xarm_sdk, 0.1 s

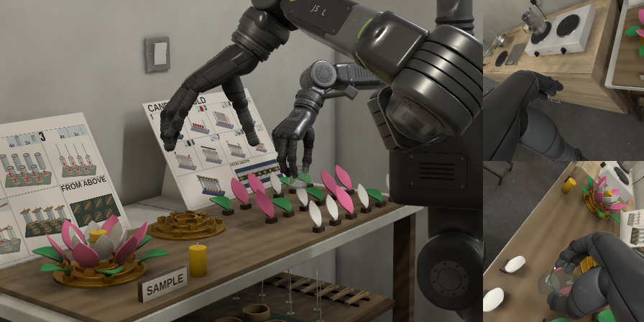R 386 -210 139, 0 0 -100, 21 98 0, 36, tips 15 20 124, 24 70 125, 6 71 125, -10 42 57, -22 41 51. L 242 424 317, 0 0 -100, -87 -50 0, 96, tips 15 12 123, 21 -106 124, 4 -106 125, -13 -107 122, -28 -104 102. Base. Camera -321 1409 504, 46 -87 -19, -89 -46 -3
right.set_servo_cartesian([385.5, -209.6, 139.3, -180.0, -0.1, 167.8])
right.set_gripper_position(315)
right.move_thumb(15.0, 19.8, 124.4)
right.move_index(23.9, 70.2, 125.4)
right.move_middle(5.9, 70.6, 124.9)
right.move_ring(-10.0, 42.0, 56.6)
right.move_little(-21.6, 41.3, 51.4)
left.set_servo_cartesian([242.3, 423.5, 316.6, -179.9, 0.0, -60.2])
left.set_gripper_position(850)
left.move_thumb(15.1, 12.0, 123.1)
left.move_index(21.1, -105.7, 124.2)
left.move_middle(4.0, -106.2, 125.3)
left.move_ring(-12.5, -106.9, 121.5)
left.move_little(-28.1, -104.4, 102.2)
base.move(0.0, 0.0, 0.0)

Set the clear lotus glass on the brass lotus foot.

right.set_servo_cartesian([399.5, -201.5, 140.7, -180.0, 0.0, 165.5])
right.set_gripper_position(181)
right.move_thumb(15.9, 31.1, 122.4)
right.move_index(23.0, 63.5, 123.6)
right.move_middle(5.9, 65.9, 123.3)
right.move_ring(-10.2, 42.2, 56.3)
right.move_little(-21.2, 41.2, 51.7)
left.set_servo_cartesian([242.3, 423.6, 316.5, -179.9, 0.0, -60.2])
